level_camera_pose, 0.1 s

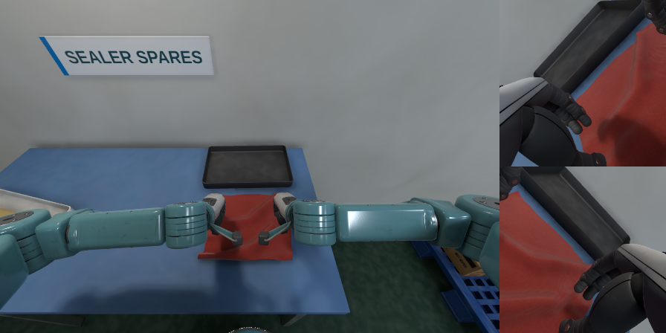R 87 494 264, 0 100 1, -8 -1 100, 37, tips 15 21 124, 21 73 125, 5 74 125. L -87 494 260, 0 100 0, -5 0 -100, 37, tips 15 -21 124, 21 -73 126, 4 -73 125. Base. Head 0 46. Camera 1346, 0 72 70, 100 0 0
R522623316500600501492499600037t500500500i500500500m500500500 L478623315500600500495500400037t500500500i500500500m500500500 B500500500 E500500

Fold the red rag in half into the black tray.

R521626316500600501492499600037 L478626316500600500494500400037m500501500
